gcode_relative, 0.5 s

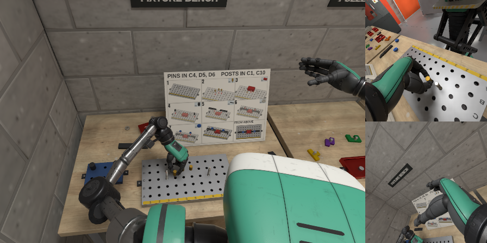R 522 -196 505, 12 98 -17, 99 -12 4, 96, tips 15 -12 123, 21 106 124, 4 106 125, -13 107 122, -28 104 102. L 403 203 67, -24 8 -97, 33 94 0, 3, tips 15 -33 124, 16 -57 126, 6 -45 63, -10 -42 57, -22 -41 51. Base. Camera -111 177 888, 70 1 -71, 5 -100 4

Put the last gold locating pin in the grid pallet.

T2 G91 G1 X-3.0 Y-2.4 Z-3.7 A-0.3 B0.9 C0.0 S0.5
T2 M100 (thumb) 0.9 0.2 0.7
T2 M100 (ring) 0.2 -1.7 -1.1
T2 M100 (little) -0.7 -0.8 -1.7
